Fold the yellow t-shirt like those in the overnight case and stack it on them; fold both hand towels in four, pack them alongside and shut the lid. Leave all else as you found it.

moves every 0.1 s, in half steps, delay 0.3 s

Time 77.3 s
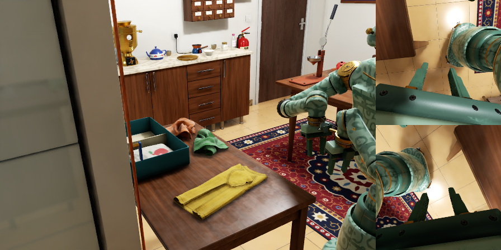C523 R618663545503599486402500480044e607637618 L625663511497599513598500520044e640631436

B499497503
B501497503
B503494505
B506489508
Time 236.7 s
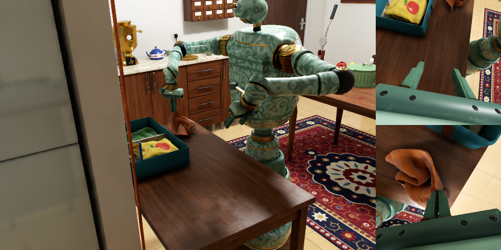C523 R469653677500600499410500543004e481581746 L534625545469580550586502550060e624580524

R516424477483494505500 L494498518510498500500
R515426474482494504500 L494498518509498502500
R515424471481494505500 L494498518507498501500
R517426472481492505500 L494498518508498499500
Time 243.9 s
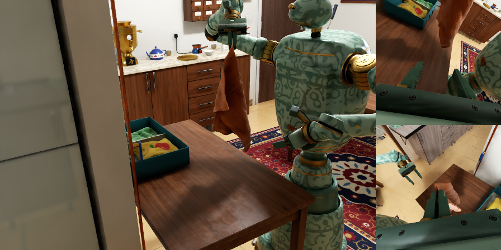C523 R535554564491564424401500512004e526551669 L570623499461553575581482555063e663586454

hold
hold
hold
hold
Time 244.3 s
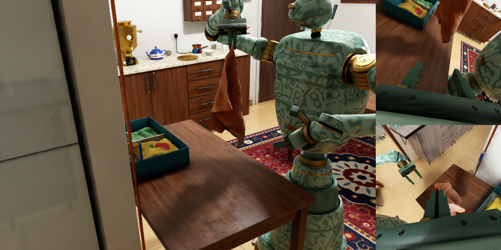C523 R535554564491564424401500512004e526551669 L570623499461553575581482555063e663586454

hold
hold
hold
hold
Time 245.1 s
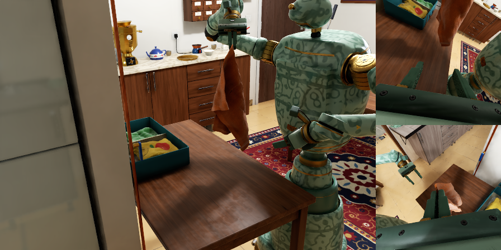C523 R535554564491564424401500512004e526551669 L570623499461553575581482555063e663586454

hold
hold
hold
hold
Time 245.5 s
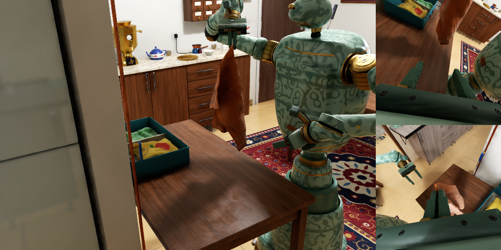C523 R535554564491564424401500512004e526551669 L570623499461553575581482555063e663586454

hold
hold
hold
hold
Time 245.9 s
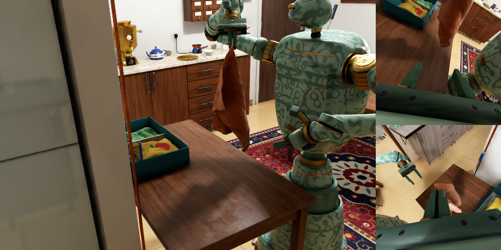C523 R535554564491564424401500512004e526551669 L570623499461553575581482555063e663586454

hold
hold
hold
hold
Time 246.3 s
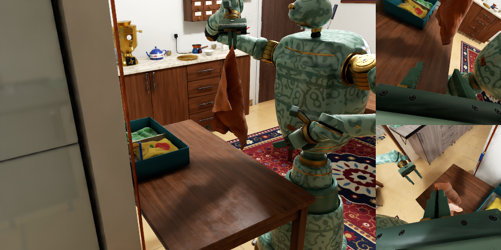C523 R535554564491564424401500512004e526551669 L570623499461553575581482555063e663586454

hold
hold
hold
hold
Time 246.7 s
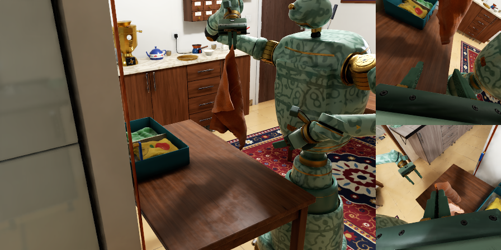C523 R535554564491564424401500512004e526551669 L570623499461553575581482555063e663586454

hold
hold
hold
hold
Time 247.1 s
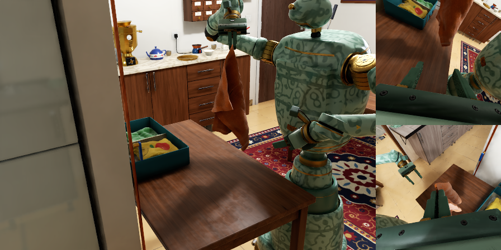C523 R535554564491564424401500512004e526551669 L570623499461553575581482555063e663586454

hold
hold
hold
hold
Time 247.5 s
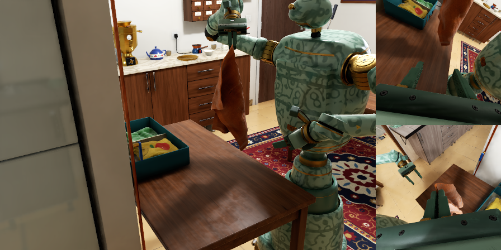C523 R535554564491564424401500512004e526551669 L570623499461553575581482555063e663586454

hold
hold
hold
hold
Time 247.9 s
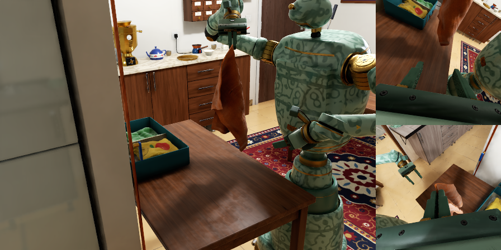C523 R535554564491564424401500512004e526551669 L570623499461553575581482555063e663586454

hold
hold
hold
hold
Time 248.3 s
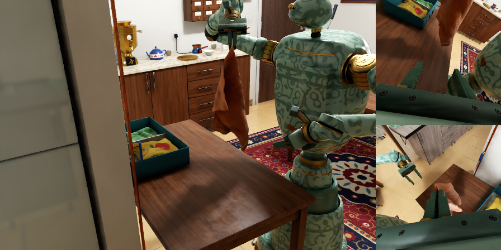C523 R535554564491564424401500512004e526551669 L570623499461553575581482555063e663586454

hold
hold
hold
hold
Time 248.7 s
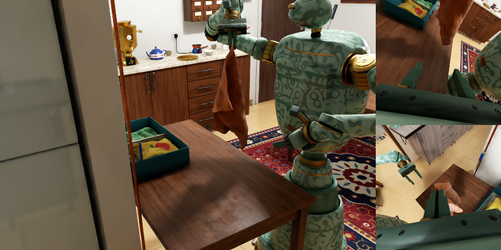C523 R535554564491564424401500512004e526551669 L570623499461553575581482555063e663586454

hold
hold
hold
hold
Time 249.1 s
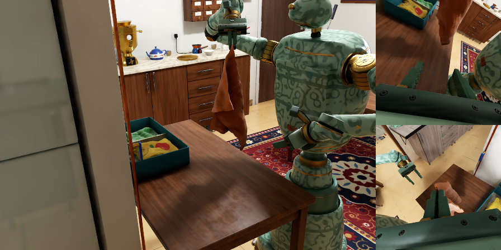C523 R535554564491564424401500512004e526551669 L570623499461553575581482555063e663586454

hold
hold
hold
hold
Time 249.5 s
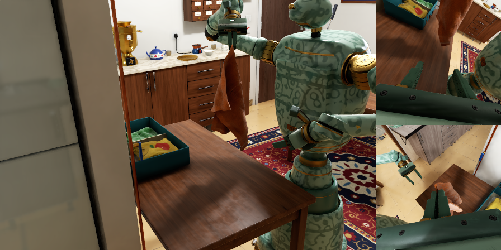C523 R535554564491564424401500512004e526551669 L570623499461553575581482555063e663586454

hold
hold
hold
hold
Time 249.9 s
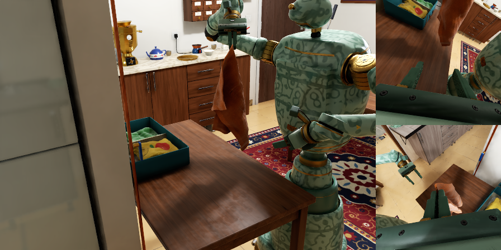C523 R535554564491564424401500512004e526551669 L570623499461553575581482555063e663586454

hold
hold
hold
hold
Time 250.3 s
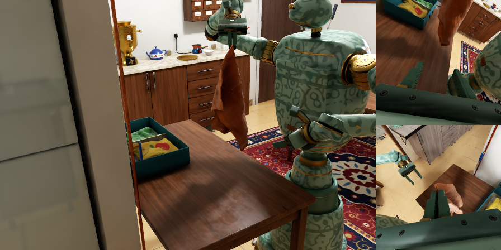C523 R535554564491564424401500512004e526551669 L570623499461553575581482555063e663586454

hold
hold
hold
hold
